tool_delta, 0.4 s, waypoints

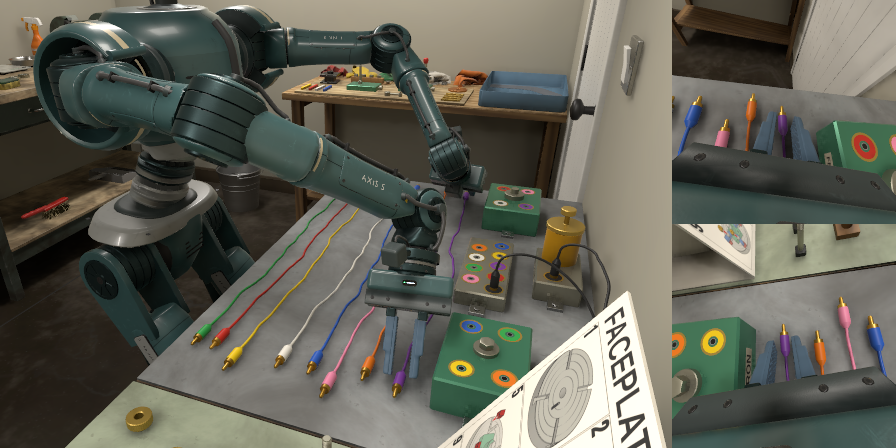R 83 461 526, -14 78 -61, -97 0 23, 22. L 299 456 1122, 39 61 69, 87 0 -49, 22. Base. Camera 484, 0 44 90, 100 0 0

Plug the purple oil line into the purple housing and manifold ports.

R497501512500500500500 L488501511500500500500 B500500500
